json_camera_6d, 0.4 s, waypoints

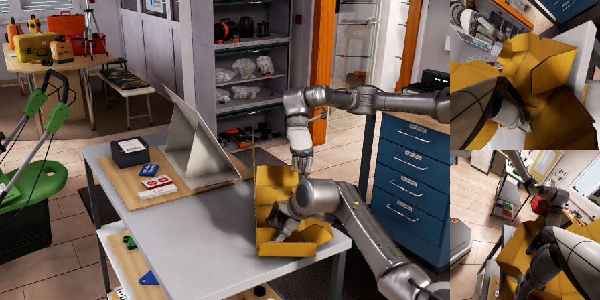R 238 78 1301, 2 92 39, -4 39 -92, 28, tips 14 19 123, 17 81 124, 7 47 80, -11 43 71. L 129 236 1131, -43 83 35, 1 39 -92, 0, tips 19 -44 121, 20 -58 122, 7 -49 66, -11 -47 60. Base. Camera 692, -2 -92 -39
{"right": {"position": [0.238, 0.078, 1.301], "rotation": [0.999, -0.004, -0.046, -0.041, 0.390, -0.920], "gripper": 0.028, "thumb": [0.014, 0.019, 0.123], "index": [0.017, 0.081, 0.124], "middle": [0.007, 0.047, 0.080], "ring": [-0.011, 0.043, 0.071]}, "left": {"position": [0.129, 0.236, 1.131], "rotation": [0.904, 0.390, 0.173, 0.008, 0.390, -0.921], "gripper": 0.000, "thumb": [0.019, -0.044, 0.121], "index": [0.020, -0.058, 0.122], "middle": [0.007, -0.049, 0.066], "ring": [-0.011, -0.047, 0.060]}, "base": [0.000, 0.000, 0.000]}

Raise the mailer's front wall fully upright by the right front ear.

{"right": {"position": [0.238, 0.082, 1.304], "rotation": [0.999, -0.004, -0.046, -0.041, 0.390, -0.920], "gripper": 0.011, "thumb": [0.015, 0.028, 0.120], "index": [0.018, 0.071, 0.121], "middle": [0.007, 0.047, 0.079], "ring": [-0.011, 0.044, 0.070]}, "left": {"position": [0.130, 0.240, 1.133], "rotation": [0.908, 0.384, 0.168, 0.005, 0.390, -0.921], "gripper": 0.000, "thumb": [0.022, -0.071, 0.106], "index": [0.025, -0.035, 0.105], "middle": [0.007, -0.048, 0.068], "ring": [-0.011, -0.047, 0.060]}, "base": [0.000, 0.000, 0.000]}
